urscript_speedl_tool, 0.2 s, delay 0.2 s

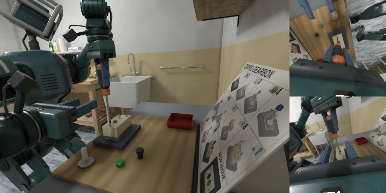R -163 109 358, 36 0 93, 93 1 -36, 46. L -136 72 467, -1 100 0, -62 -1 78, 29. Base. Camera 1159, -2 26 96, 100 6 0

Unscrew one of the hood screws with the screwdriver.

speedl(in_tool([0.000, 0.000, 0.000, 0.00, 0.00, 0.00]), a=5) # right
rq_move(148) # right
speedl(in_tool([0.001, 0.009, -0.001, -0.04, -0.04, 2.18]), a=5) # left
rq_move(253) # left
set_base([0.000, 0.000, 0.00])
